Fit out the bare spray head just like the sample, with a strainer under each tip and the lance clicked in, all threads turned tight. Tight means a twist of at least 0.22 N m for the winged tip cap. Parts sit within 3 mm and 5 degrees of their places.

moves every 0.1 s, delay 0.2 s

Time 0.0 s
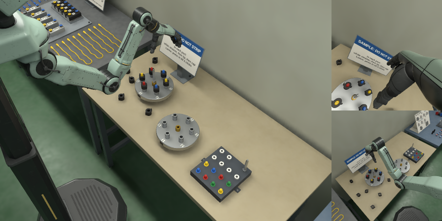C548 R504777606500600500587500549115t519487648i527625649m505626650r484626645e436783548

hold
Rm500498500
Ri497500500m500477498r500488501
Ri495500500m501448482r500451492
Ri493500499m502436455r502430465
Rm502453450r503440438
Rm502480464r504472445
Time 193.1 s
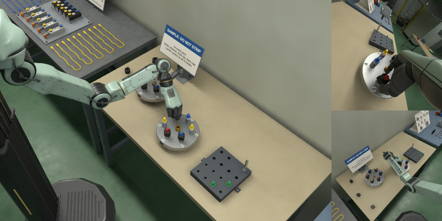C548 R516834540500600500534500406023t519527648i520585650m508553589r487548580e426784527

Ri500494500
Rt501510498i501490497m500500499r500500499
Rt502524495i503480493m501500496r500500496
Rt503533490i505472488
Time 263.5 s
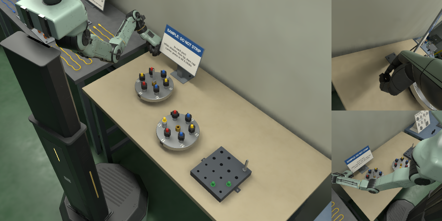C548 R490841675500600500591500459015t520531648i520578650m508552582r487548573e433784603

R500466500499482500500t501511498m500500496r500501497
R500466500500482500500
R500465500500483500500
R500463500500483500500m500502499r500501498
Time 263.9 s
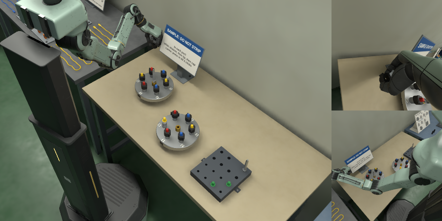C548 R491826675500600500599500485015t520531648i520578650m508552578r487550570e432789597

R500465500500485500500
R501469500500488500500
R501477501500492501500
R500487500500495501500
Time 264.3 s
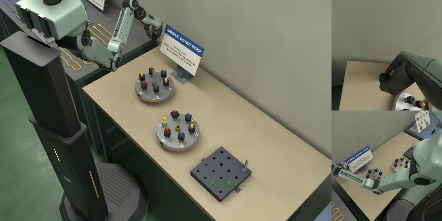C548 R490810675500600500600500509016t520531649i520578650m508554576r486551568e433790595

R500494500500498500500
hold
hold
hold
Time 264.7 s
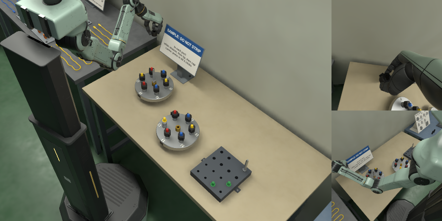C548 R491805675500600500599500516016t520531649i520578650m508554576r486551567e434790595

B497500498
B490500494
B480500489
B470500484
B461501479
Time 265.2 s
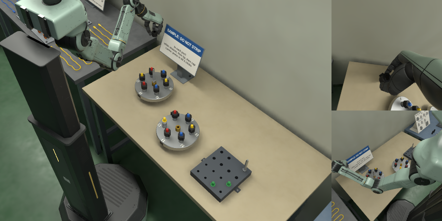C548 R491806673500600500599500514016t520531649i520578650m508554576r486551567e433790594

B454501475
R500499498 B448501473
B444501471
B442502468
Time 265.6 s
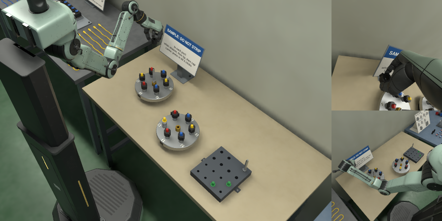C548 R490805653500600500600500508016t520531649i520578650m508554576r486551567e428790578

B442502467
B444502470
B447501472
B452501475
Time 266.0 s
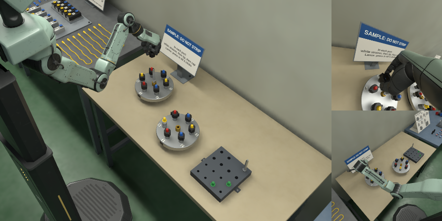C548 R487805623500600500600500498016t520531649i520578650m508554576r486551567e418790555

B458501477
B466501481
R501501502 B476500487
B486500493
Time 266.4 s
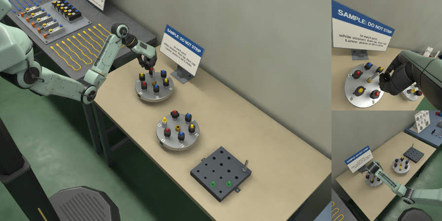C548 R481805599500600500600500490016t520531649i520578650m508554576r486551567e407790537

R501502503
hold
hold
hold
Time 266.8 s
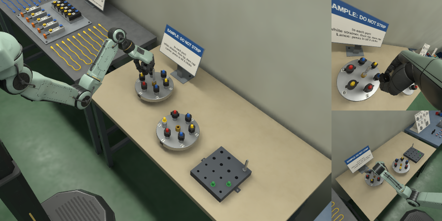C548 R479805592500600501599500488016t520531649i520578650m508554576r486551567e403790531

hold
hold
hold
hold
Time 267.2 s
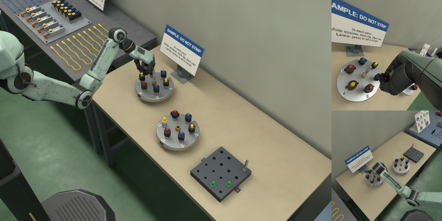C548 R479805592500600500599500488016t520531649i520578650m508554576r486551567e403790531

R502500495500497500500
R504499488500494500500
R508500479500489500500
R511501473500484500500
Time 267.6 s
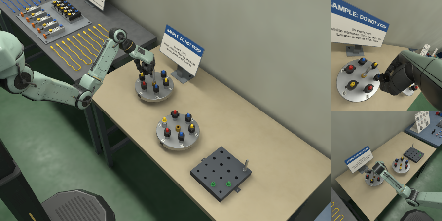C548 R479805591500600500599500490016t520531649i520578650m508554576r486551567e403790530

R512501472500482500500
R511501474500481500500
R509502476500481500500
R509502477501482500500
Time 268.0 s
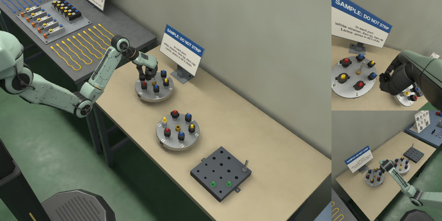C548 R483805580500600500599500512016t520531649i520578650m508554576r486551567e403795521

R509502478501482500500
R509501479500481500500
R508502479500481500500
R508502479500482500500
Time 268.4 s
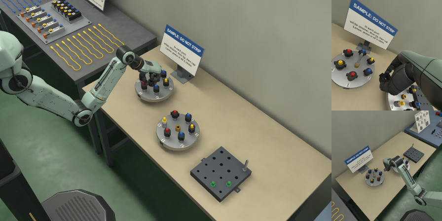C548 R487806570500600500592499540016t520531649i520578650m508554576r486551567e405798511

R508502480500482501500
R508503480500482501500
R509503480500482500500
R509503481500482500500
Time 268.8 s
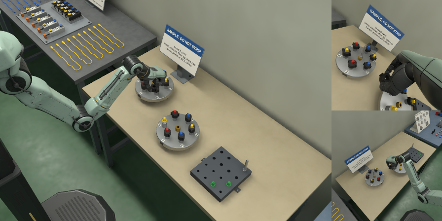C548 R491807561500600500576500564016t520531649i520578650m508554576r486551567e408798505

R508504480500481500500
R508504480500481500500
R508504480500482501500
R508505480500482501500
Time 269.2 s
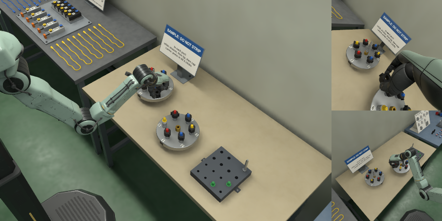C548 R494809552501600500555500584016t520531649i520578650m508554576r486551567e413797499

R508507479500482500500
R509507479500482500500
R509509479500482500500
R509511478500482500500
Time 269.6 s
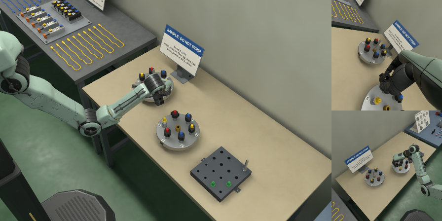C548 R497811543500600500529500596016t520531649i520578650m508554576r486551567e419794495

R508515478500482501500
R508519481500482500500
R506524487499486500500
R502525494499491500500
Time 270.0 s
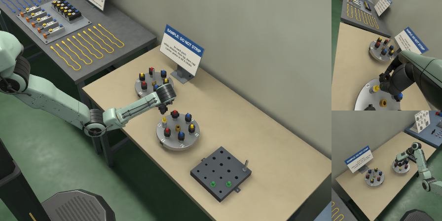C548 R501816533500600501501499600016t520531649i520578650m508554576r486551567e426790491

R501521498
R500514500
R500507500
R500502499500500500500
